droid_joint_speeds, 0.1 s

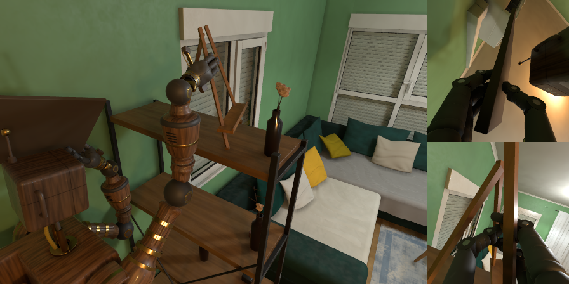R joints 123 -2 57 10 -77 67, 609 -169 2057, 95 21 22, 11 -91 39, 0, tips 0 1 140, 23 -3 144, 0 12 147, -23 -13 139. L joints 50 -10 134 156 -38 -44, 219 195 1762, -64 -8 76, -32 -87 -37, 7, tips 0 14 144, 23 -11 146, 0 -10 146, -23 -10 146. Torso joints 932. Camera -151 -726 2211, 73 52 -45, 59 -81 1

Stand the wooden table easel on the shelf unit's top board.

[-0.09, -0.02, 0.18, 0.00, -0.03, -0.06, 1.00, 0.000, -0.051, 0.031, 0.000, 0.040, 0.021, 0.000, 0.060, 0.020, 0.000, 0.014, 0.003, 0.00, -0.04, 0.01, -0.07, 0.00, 0.05, 1.00, 0.000, 0.000, 0.000, 0.000, 0.000, 0.000, 0.000, 0.000, 0.000, 0.000, 0.000, 0.000, 0.000]
